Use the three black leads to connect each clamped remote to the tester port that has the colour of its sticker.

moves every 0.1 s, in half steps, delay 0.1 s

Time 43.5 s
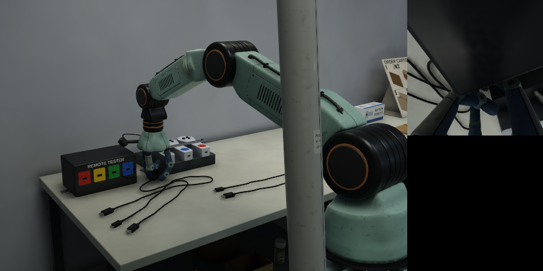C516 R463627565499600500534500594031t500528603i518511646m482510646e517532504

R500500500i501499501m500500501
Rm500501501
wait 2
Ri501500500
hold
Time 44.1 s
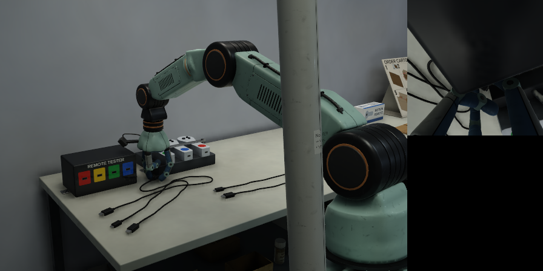C516 R463626565500600500534500594031t500528603i518510647m482510647e517532504

R500500500i501501500
R503492504m500501500
R505482512
R506476514
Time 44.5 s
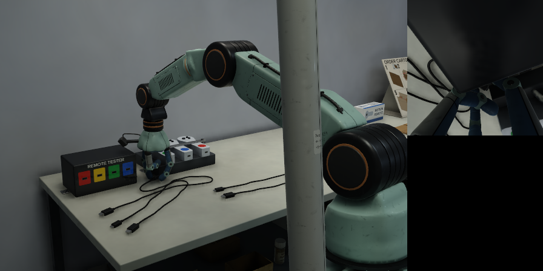C516 R464626565500600500534500594031t500528603i519511647m482511647e517531504

R505480512i499500500m500499500
R502488505
hold
hold
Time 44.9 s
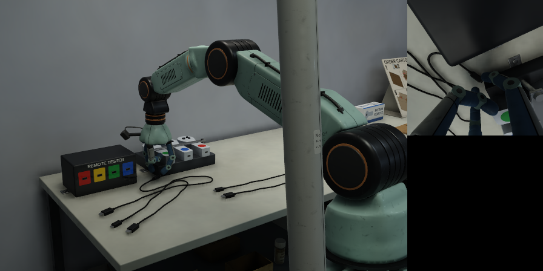C516 R465622567500600500534500594031t500528603i518511647m482511647e518531505

R500498500
R503486508
R504476513
R504484509
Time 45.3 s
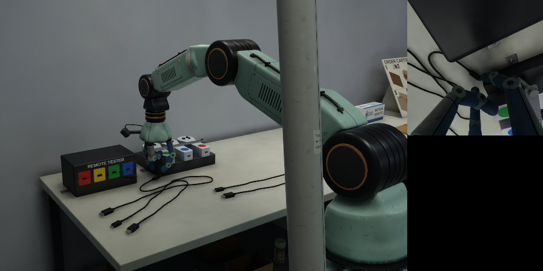C516 R465620568500600500534500594031t500528603i518511647m482510647e519531505

hold
R500500500
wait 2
R499502497
R498506495
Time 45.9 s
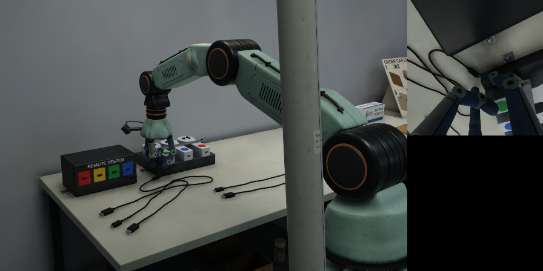C516 R465618569500600500534500594031t500528603i518511647m482510647e519531505

R497506492
R496506491
R497506492
R497508492498502499500
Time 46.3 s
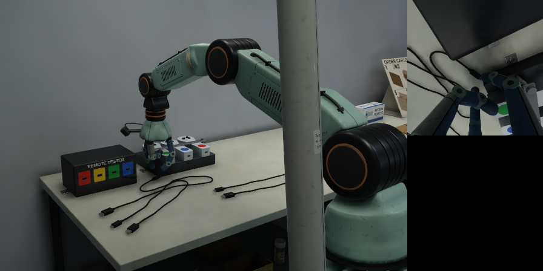C516 R465619568500600500534500594031t500528603i518511647m482510647e519530504

R496508494
R496508494
R499508493
R498508495
